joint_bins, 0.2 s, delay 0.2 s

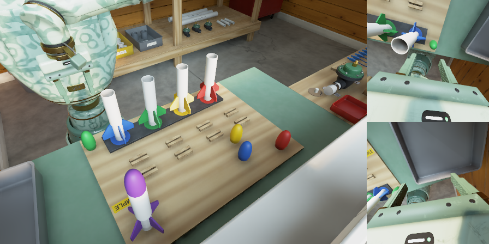R joints 114 51 -102 106 -115 107 -161, 478 -255 249, 0 0 -100, 0 -100 0, 110. L joints 116 16 -100 117 131 -93 135, 353 18 237, 0 1 -100, 15 -99 -1, 57. Torso joints 311. Base. Camera 909 68 620, -63 30 -71, 43 90 1

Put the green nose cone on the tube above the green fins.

129 128 128 129 128 129 128 255 106 118 120 119 102 133 132 133 127 128 128 128
